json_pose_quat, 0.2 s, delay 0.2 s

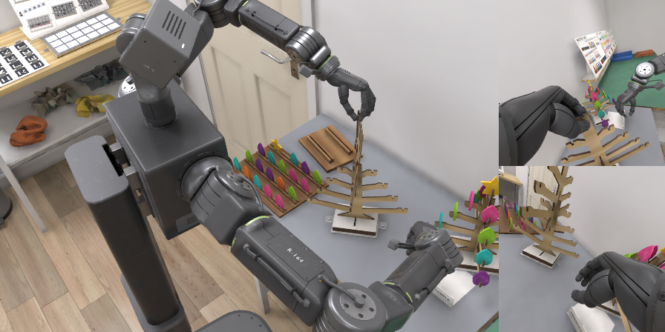R 450 -324 142, -9 28 -95, 78 61 11, 14, tips 12 28 104, 18 55 105, 4 55 105, -10 61 102, -23 63 92. L 471 -97 375, -15 -43 -89, -76 62 -17, 0, tips 12 -34 103, 18 -46 106, 3 -47 105, -10 -61 102, -23 -63 92. Base. Camera -121 -842 1139, 28 67 -69, 87 -48 -13
{"right": {"position": [0.450, -0.324, 0.142], "rotation": [0.105, -0.426, -0.892, -0.109], "gripper": 0.014, "thumb": [0.012, 0.028, 0.104], "index": [0.018, 0.055, 0.105], "middle": [0.004, 0.055, 0.105], "ring": [-0.010, 0.061, 0.102], "little": [-0.023, 0.063, 0.092]}, "left": {"position": [0.471, -0.097, 0.375], "rotation": [0.158, 0.400, -0.887, 0.169], "gripper": 0.000, "thumb": [0.012, -0.034, 0.103], "index": [0.018, -0.046, 0.106], "middle": [0.003, -0.047, 0.105], "ring": [-0.010, -0.061, 0.102], "little": [-0.023, -0.063, 0.092]}, "base": [0.000, 0.000, 0.000]}

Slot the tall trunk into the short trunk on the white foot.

{"right": {"index": [0.017, 0.055, 0.105]}, "left": {"position": [0.470, -0.097, 0.361], "rotation": [0.158, 0.400, -0.887, 0.168], "thumb": [0.013, -0.043, 0.100], "index": [0.017, -0.039, 0.103], "middle": [0.004, -0.042, 0.103], "ring": [-0.010, -0.062, 0.102], "little": [-0.023, -0.064, 0.092]}}
